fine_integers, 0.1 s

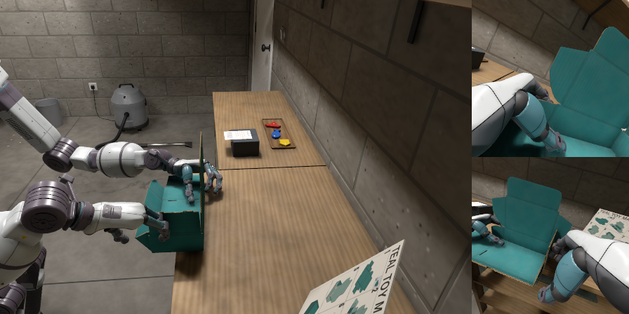R 655 -286 957, 20 31 -93, 98 -1 21, 79, tips 22 8 153, 30 107 154, 6 108 154. L 827 -28 897, 36 -85 -38, -92 -25 -31, 53, tips 23 6 154, 30 -55 146, 6 -80 154. Base. Camera 834 -928 1568, 8 85 -51, 100 -9 1
65548,-28565,95673,-21089,-21565,-5656,7938,2184,783,15291,2969,10709,15442,573,10812,15443,82735,-2794,89708,16678,-15698,14070,5348,2260,593,15364,2992,-5544,14585,597,-8045,15422,0,0,0

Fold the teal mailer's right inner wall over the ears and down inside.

65697,-28545,95523,-21071,-21568,-5616,7932,2230,813,15287,2983,10737,15432,569,10873,15440,82636,-2890,88125,16692,-16195,14194,6955,-960,2677,13990,2895,-5204,14194,599,-8019,15442,11,-2,0
